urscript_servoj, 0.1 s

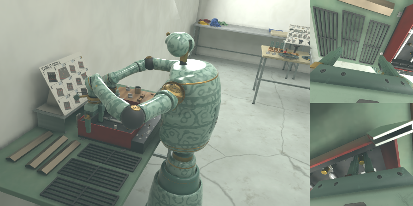R joints 93 23 -103 79 112 -87 92, 549 -120 63, 2 0 -100, -17 -99 -1, 17. L joints 119 83 -101 119 138 -120 78, 383 399 236, -1 0 -100, 0 -100 0, 110. Torso joints 307. Base. Camera -195 1462 925, 24 -88 -42, -95 -31 10
servoj([1.6164, 0.4007, -1.7934, 1.3774, 1.9587, -1.5252, 1.6123]) # right
rq_move(216) # right
servoj([2.0740, 1.4404, -1.7568, 2.0850, 2.4140, -2.1019, 1.3668]) # left
rq_move(0) # left
set_torso([0.307])
set_base([0.000, 0.000, 0.0000])

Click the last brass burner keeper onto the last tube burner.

servoj([1.6147, 0.3923, -1.7921, 1.3574, 1.9823, -1.5399, 1.6021]) # right
rq_move(186) # right
set_base([0.000, 0.000, 0.0002])
